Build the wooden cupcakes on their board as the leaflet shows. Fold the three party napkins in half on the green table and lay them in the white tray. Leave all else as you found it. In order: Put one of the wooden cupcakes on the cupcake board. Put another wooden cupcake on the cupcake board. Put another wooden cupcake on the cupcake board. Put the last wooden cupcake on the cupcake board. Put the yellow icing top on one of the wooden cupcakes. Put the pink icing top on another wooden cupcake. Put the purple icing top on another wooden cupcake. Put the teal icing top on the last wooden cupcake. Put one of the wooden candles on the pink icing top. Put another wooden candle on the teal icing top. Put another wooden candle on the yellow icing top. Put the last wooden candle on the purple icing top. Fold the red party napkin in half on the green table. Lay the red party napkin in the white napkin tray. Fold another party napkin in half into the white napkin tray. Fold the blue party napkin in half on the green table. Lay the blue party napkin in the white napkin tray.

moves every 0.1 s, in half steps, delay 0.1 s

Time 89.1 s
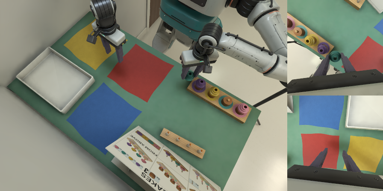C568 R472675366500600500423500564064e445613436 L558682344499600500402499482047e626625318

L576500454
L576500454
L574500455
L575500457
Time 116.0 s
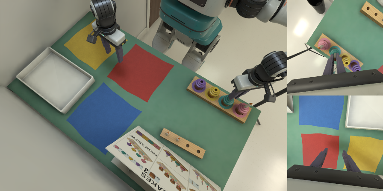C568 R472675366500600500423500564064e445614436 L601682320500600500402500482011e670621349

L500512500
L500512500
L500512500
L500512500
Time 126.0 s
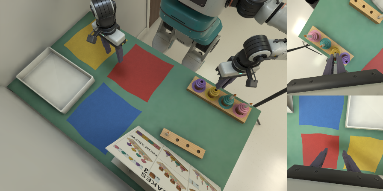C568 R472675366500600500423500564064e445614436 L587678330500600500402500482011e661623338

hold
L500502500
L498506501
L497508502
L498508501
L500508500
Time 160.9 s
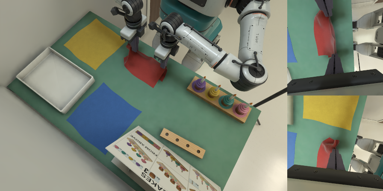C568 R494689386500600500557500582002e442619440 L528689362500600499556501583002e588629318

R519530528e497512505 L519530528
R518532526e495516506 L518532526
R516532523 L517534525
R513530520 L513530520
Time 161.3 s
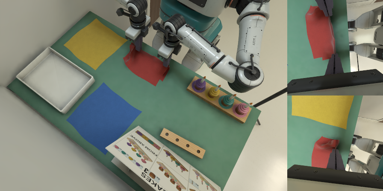C568 R499696392500600500557500582002e442621441 L533697369500600499556501583002e588633318

R511530517 L511530517
R507524512 L507524512
R506520508 L506520508
R504514505 L505516503
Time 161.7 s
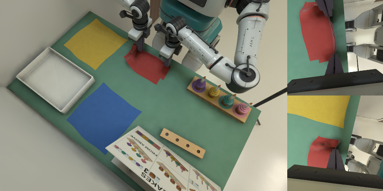C568 R501702395500600500557500582002e442625441 L535702372500600499556501583002e587637319

R501512504 L504516499
R500512503
hold
hold
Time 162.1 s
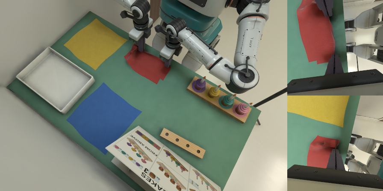C568 R502703396500600499557500582002e442626441 L536704373500600500556500583002e588638319

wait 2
R495504504 L500494500
R495498504501500502540 L500488500500500500540
R497494502500498500540 L500488500500500500540
R500492503502498499540 L500488500500500500540
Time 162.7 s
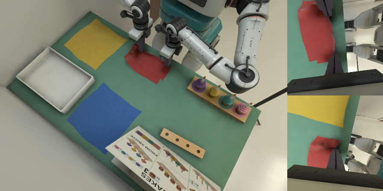C568 R501702396500600500557500582002e442626441 L536703373500600499556501583002e587638319

R500492500503500500540 L500490500500500500540
R499494498501500502538 L500494500500500500540
R500494500500500500500 L500496500500500500527
R500494500 L500496500
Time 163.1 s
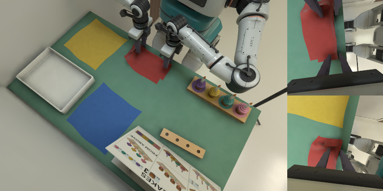C568 R501701396500600500556500583042e442625441 L536701373500600499556501583042e587637319

R500490500 L500492500
R500486500 L500486500
R499484498 L499480498
R498482497 L498480497
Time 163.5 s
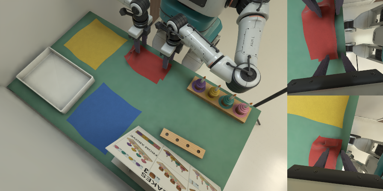C568 R501699396500600500556500583050e441624441 L536699373500600499556501583050e587636319

R498484497 L498484497
R499490498 L499490498
R499496498
L500498500
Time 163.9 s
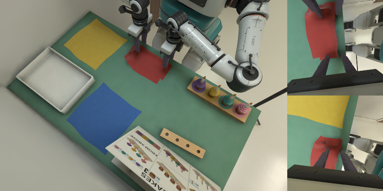C568 R501695396500600500556500583050e441622441 L535695372500600499556501583050e587634318

hold
hold
R501504507498504501490 L497506502502506499490
R501510512498508501500 L497512505503510500500
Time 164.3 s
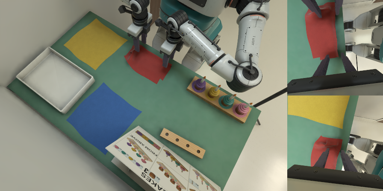C568 R501695396500600500557500582050e441622441 L535695372500600499556501583050e587634318

R501520514500508500500 L497520505
R500526513 L498526504500502500500
R499528508 L498528504
R499526506 L497526502
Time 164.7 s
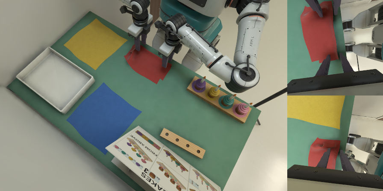C568 R501700398500600500560500580040e441624443 L534700373500600500560500580040e586636319

R500522503 L498522501
R499514498 L500516500
hold
R502502499
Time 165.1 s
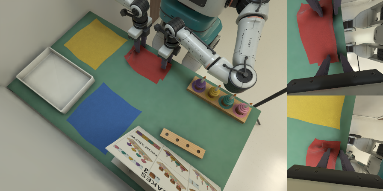C568 R500704399500600500560500580040e441627443 L534704374500600500560500580040e586639319

hold
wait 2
R498502501 L500502500
R500504500 L500504500
R501506502 L500506500
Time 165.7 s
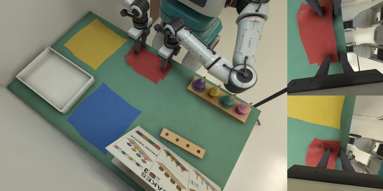C568 R501704399500600500560500580040e441627443 L534704374500600500560500580040e586639319

R500506500 L500506500
R500504500 L500506500
R500504500 L500506500
R500506500
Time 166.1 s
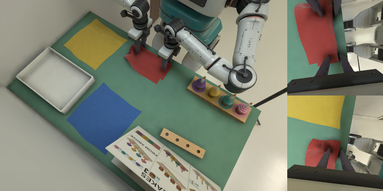C568 R501705399500600500560500580040e441628443 L534705374500600500560500580040e587639319

hold
R500506500
R500506500502500499496 L500506500500500500497
R501504502 L501506502
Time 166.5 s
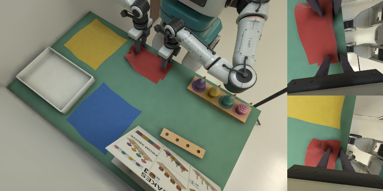C568 R501705399499600499560501580040e441628443 L534705374500600500560500580040e586639319

R502504503502500499492 L502506503502500499493
R504504505 L504504505
R505504506502498499496 L505504506502500499488
R505504506
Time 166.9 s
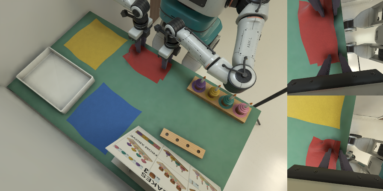C568 R501705399499600499560501580029e441628443 L534705374499600499559501580028e586639319

R503504508502500499496 L506504505502502499496
R503506508 L508506507
R503504508502500499495 L506506508502500499495
R505504509 L506506508
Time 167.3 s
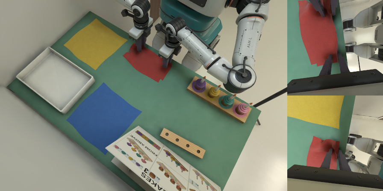C568 R501705400500600499560501580020e441628443 L535705375499600499560501580020e586640319

R506506508502500499496 L506506508502500499496
R506504508 L506506508
R506504508502500499495 L507504509503500498495
R503504508 L507506509
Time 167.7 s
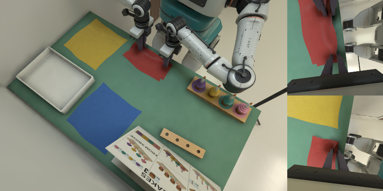C568 R502705400500600499560501580017e441628443 L535705375499600499560502580017e586640320

R505504509502500499496 L506506508502500499496
R506504508 L507506509
R506504508503500500497 L507506509503500498495
L509506508
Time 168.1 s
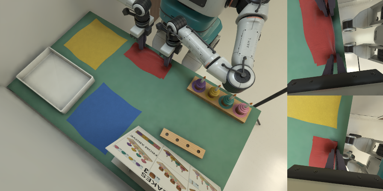C568 R503705401499600499560501580003e441628443 L536705376499600499560502580011e586640320

R503504508 L508506507503500498494
L508504507500500497494
L506504505500500497495
R502506506 L505506503502502499495
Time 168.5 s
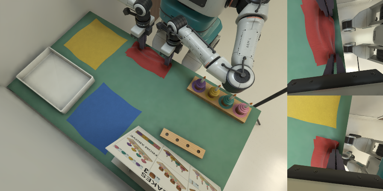C568 R503705402499600499560501580003e441628443 L536705377499600499560501580010e585640320

L504506502502500499495
R502504506
hold
hold
L504504502
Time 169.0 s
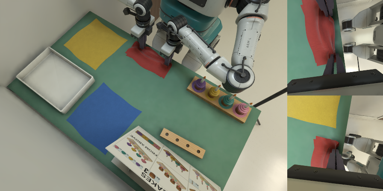C568 R503705402499600499560501580003e441628443 L536705377499600499560501580010e585640320

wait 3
L504506502
hold
hold
R501506504
L504504502
R501504504
L504506502
R501504504502500499500
hold
L504504502
hold
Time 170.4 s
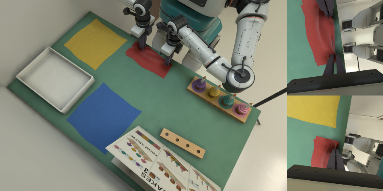C568 R503705402500600499560501580003e441628443 L536705377499600499559501580010e585640320

hold
hold
L503506500
R501506504
hold
R501504504
L504504502
hold
hold
hold
L503506500
hold
L503504500
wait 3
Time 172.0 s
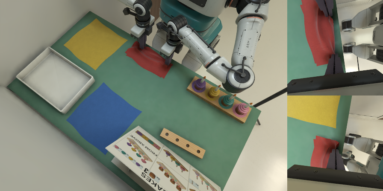C568 R503705402499600499560501580003e441628443 L537705377499600500560501580002e586640320

L503506500
hold
hold
L503504500
hold
hold
hold
L503506500
hold
hold
L503504500
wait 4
L503506500
hold
hold
hold
R501502504503500498500 L503502500502502496500
R500498503 L502498499
R497490500 L499492496
R496482495503500500500 L496484495
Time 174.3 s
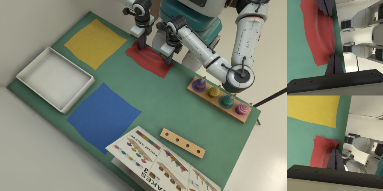C568 R503705402501600500560500580003e441628443 L537705377500600500560499580002e585640320

R494476492 L494476492
R491470489 L491470489
R487464487498500501500 L490464485498500501500
R485460481497500502500 L488460481
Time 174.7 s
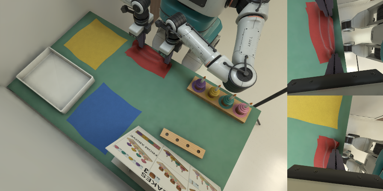C568 R502699400501600501560499580003e441625443 L535699375501600500560499580002e585637319

R483456478497500502500 L484456477496500501500
R479452473495500504500 L479452473494500502500
R475450468495500504500 L475450468495500504500
R473452465495500506500 L473452465494500505500
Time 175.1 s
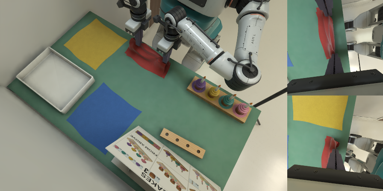C568 R498690396499600498560502580003e441620444 L532690371499600498560502580002e585631319

R472454464495500506500 L473454463492500506500
R470456462494500505500 L473456463491500505500
R471458459492500506500 L471458459491498505500
R470462458491498507500e505474496 L471462459492498506500e504458502
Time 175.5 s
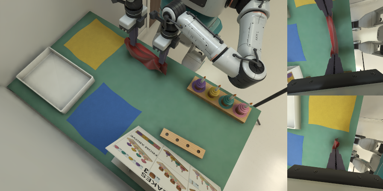C568 R492680388495600494559508580003e441615444 L526680363495600493560509580002e585625318

R467464455491498507500 L470464458492498506500e506448501
R469468453491498507500 L471466457491496507500e502460503
R467472452491496507500 L471472457491496507500e504476502
R468476449491496507500 L471476454491496507500
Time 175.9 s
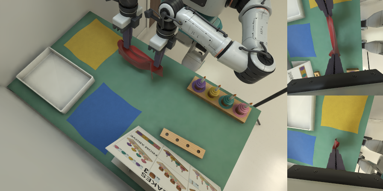C568 R485671377490599486557517580003e442610443 L518671352490598486557517580002e585616319

R467478447491496507500 L470478452489496506500
R465480449489494506500 L469480453488496507500
R465484451488496507500 L468484456491496507500
R466488453491496507500 L470488458491496507500
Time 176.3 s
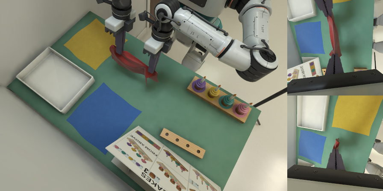C568 R477666365486597479553526581003e443609441 L512666342486597478554526580002e585613319

R470492455492496506500 L471492459489496506500
R471496459491498505500 L473494463491498505500
R474498467492498503500 L477496470494498505500
R478496472495498504500 L480498475495498504500
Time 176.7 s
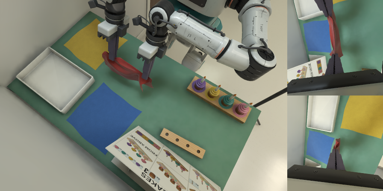C568 R471665356483595472551533580003e444609439 L505664334483594472551533579002e584613320

R483498478495500504500 L484500480497498502500
R486500483495500504500 L486500483497500502500
R490500490 L491500489497500502500
R495500494 L495498494
